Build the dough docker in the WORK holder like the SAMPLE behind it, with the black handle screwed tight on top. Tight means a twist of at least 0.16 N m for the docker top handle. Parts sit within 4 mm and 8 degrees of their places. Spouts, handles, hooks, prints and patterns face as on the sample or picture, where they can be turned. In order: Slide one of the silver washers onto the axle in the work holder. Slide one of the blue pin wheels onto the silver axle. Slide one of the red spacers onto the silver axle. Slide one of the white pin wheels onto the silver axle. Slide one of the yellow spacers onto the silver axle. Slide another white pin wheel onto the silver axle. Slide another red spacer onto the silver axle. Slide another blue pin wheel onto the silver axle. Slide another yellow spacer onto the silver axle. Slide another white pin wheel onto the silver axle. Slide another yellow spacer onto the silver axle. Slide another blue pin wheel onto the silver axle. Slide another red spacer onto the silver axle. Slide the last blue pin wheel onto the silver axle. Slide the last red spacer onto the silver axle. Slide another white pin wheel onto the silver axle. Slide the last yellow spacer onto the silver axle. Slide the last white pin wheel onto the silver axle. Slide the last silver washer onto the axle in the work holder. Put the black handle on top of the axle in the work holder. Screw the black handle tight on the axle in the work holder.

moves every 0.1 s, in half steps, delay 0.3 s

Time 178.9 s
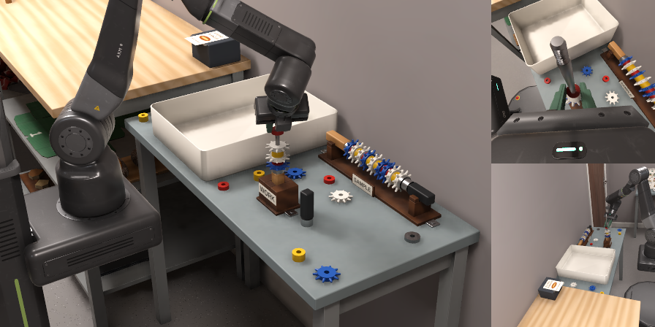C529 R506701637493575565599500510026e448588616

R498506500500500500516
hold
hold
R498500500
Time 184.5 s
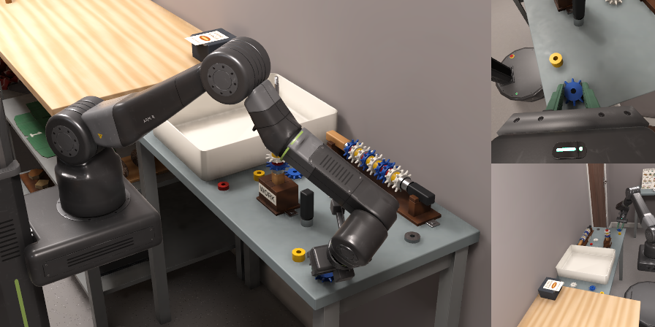C529 R527743566483575563597500526035e485635574

hold
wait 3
R494480516
R489456532500498500500
R485434547500496500500
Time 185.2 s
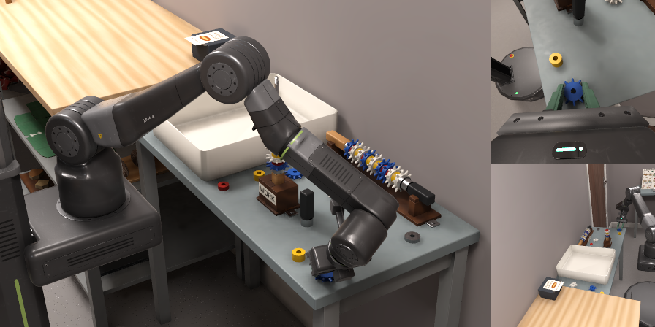C529 R527743566483575564597500526035e485635573

R482424558500494500500
R480416561500494500500
R481414556500494500500
R482412552500494500500
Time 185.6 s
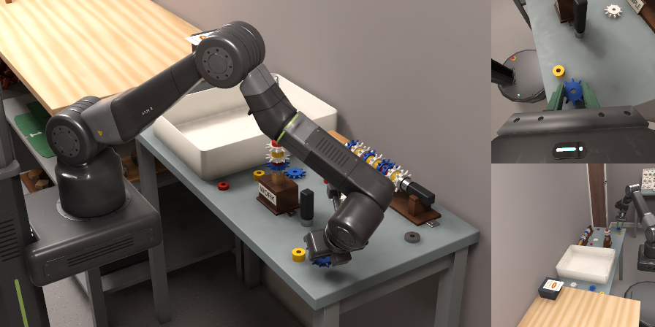C529 R525733574482575563596500528035e481623581

R482408550502494501500
R480406544502496501500
R483406539500496500500
R483404537500494500500
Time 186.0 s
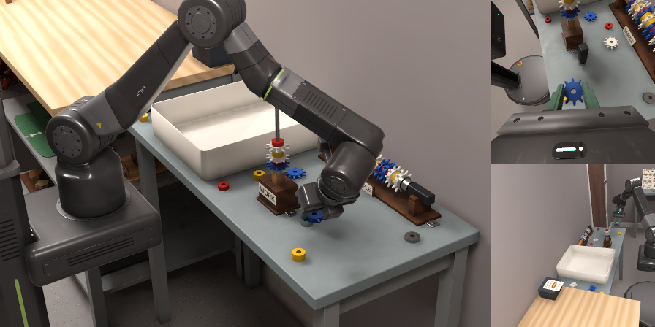C529 R521714586479576562595500532035e472609591

R483402537502494500500
R484404535502494500500
R483404537500494500500
R481408546500494502500
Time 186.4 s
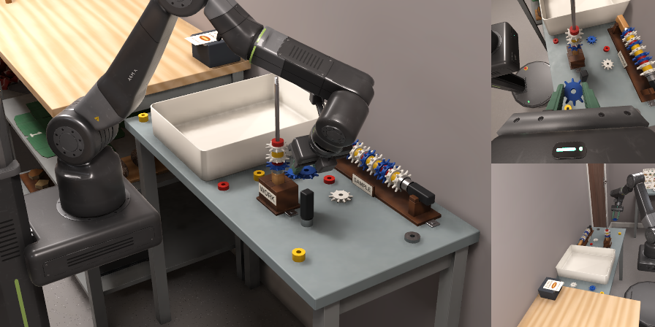C529 R518691596476575561593500536035e461598599

R479414555500494502500
R477428565500492500500
R474442579502490500500
R473458589502492500500
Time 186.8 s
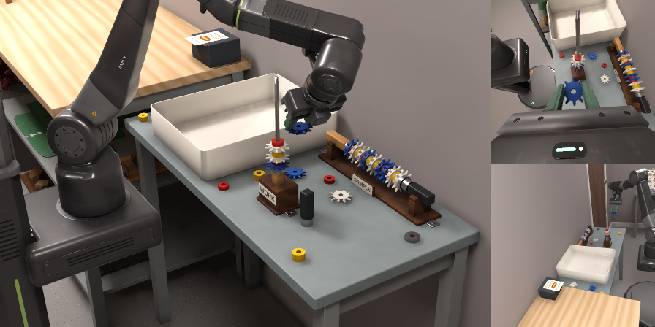C529 R514671605473575560591501540035e451590606

R473470591500492500500
R478484584500494500500
R481496573500496500500
R486502551500496500500
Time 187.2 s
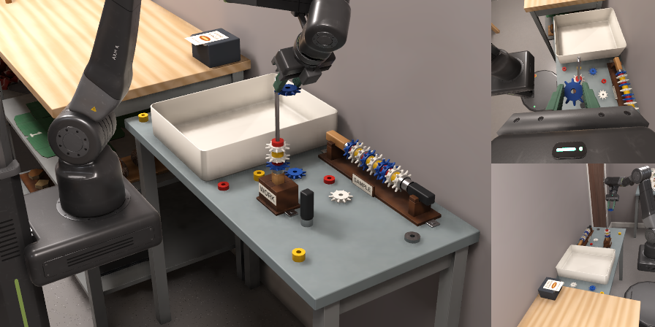C529 R509661622470575558589500546035e442585615

R491504531
R496506516
R495504505
R496502501
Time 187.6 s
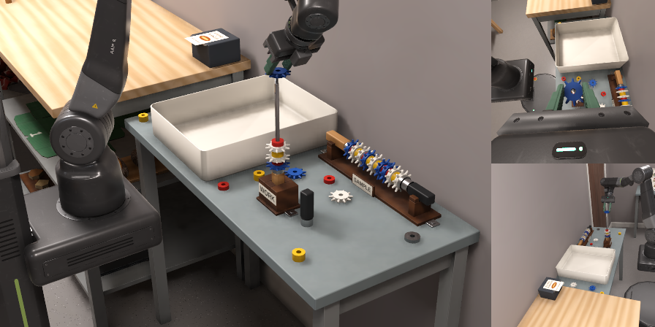C529 R506661635468576557587501549035e439584619

hold
hold
hold
R498500500
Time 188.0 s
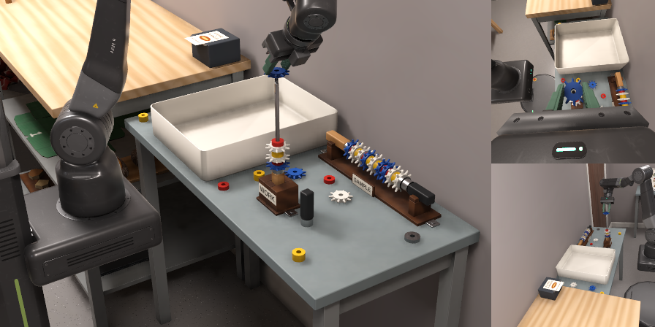C529 R506662637468576557587500549035e438584619

R498502500
R498504500
R498508500
R498510500
R498510500
R496510501
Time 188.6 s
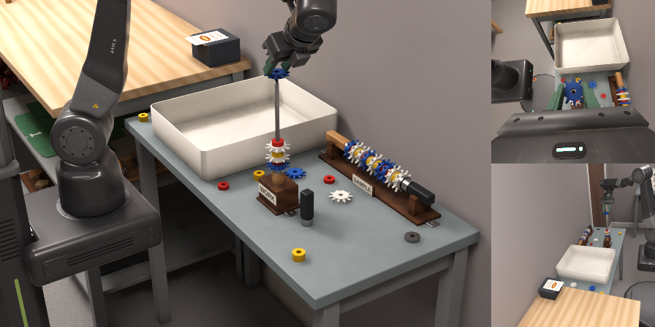C529 R506663637468576557587500549035e439584619

R496510501
R498510500
R498510500
R498508500
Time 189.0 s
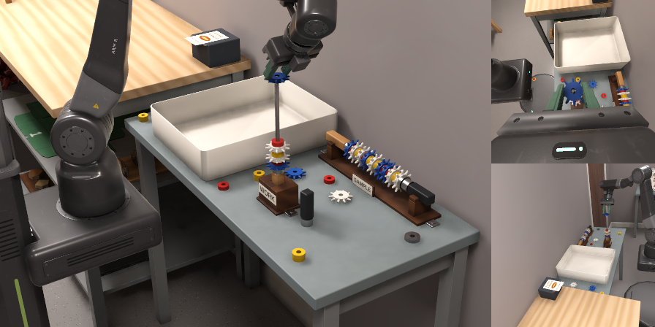C529 R506665637468576557587500549035e440584619

hold
hold
hold
R498520500
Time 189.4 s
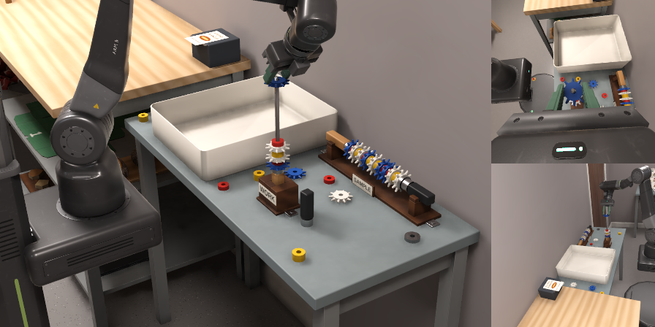C529 R506667637468576557587500549035e441584619

R498544500
R498568500
R498582500
R498588500
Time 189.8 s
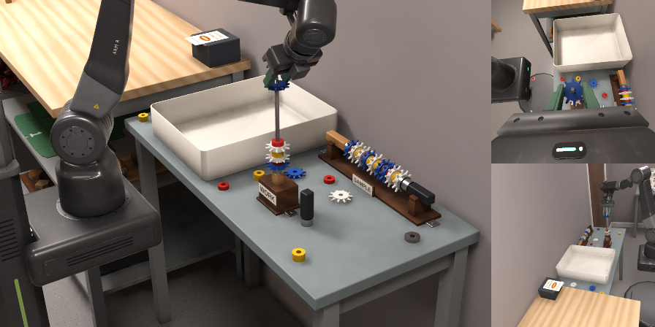C529 R506674637468575557587500549035e443585619

R498586500
R498574500
R496558501
R496538501
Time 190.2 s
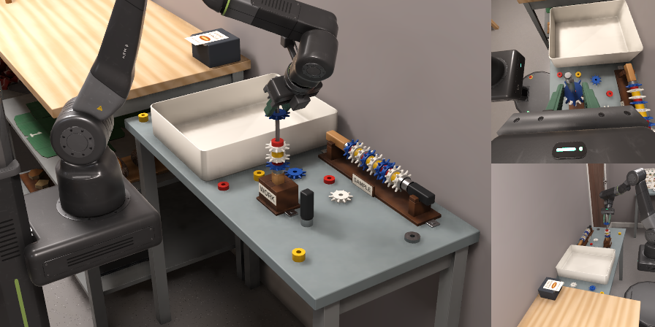C529 R506691637467575557587501549035e452590618

R498522500
R498510500
R498504500500498498531
R498502500
